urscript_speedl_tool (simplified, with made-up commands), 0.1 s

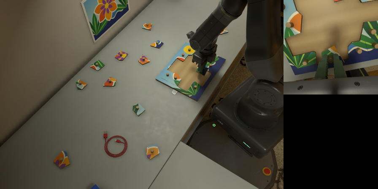R 208 867 705, 0 100 1, 69 -1 72, 11. Base. Camera 937, -6 83 55, 100 8 0

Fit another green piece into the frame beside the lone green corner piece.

speedl(in_tool([-0.043, -0.054, 0.051, 0.02, 0.00, 0.28]), a=5)
rq_move(255)
set_base([0.000, 0.000, 0.00])
